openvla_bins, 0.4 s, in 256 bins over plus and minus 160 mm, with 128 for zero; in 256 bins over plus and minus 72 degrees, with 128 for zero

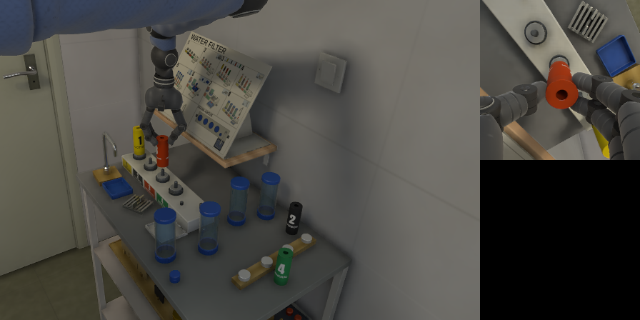R -243 -69 1283, -11 85 51, -99 -10 -6, 25, tips 0 -25 176, 15 23 178, -15 23 178. Base. Camera 814, 8 -86 -51

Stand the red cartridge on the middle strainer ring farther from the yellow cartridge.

128 131 131 128 128 127 17 128 128 128 128 128 128 128 128 128 128 128 128
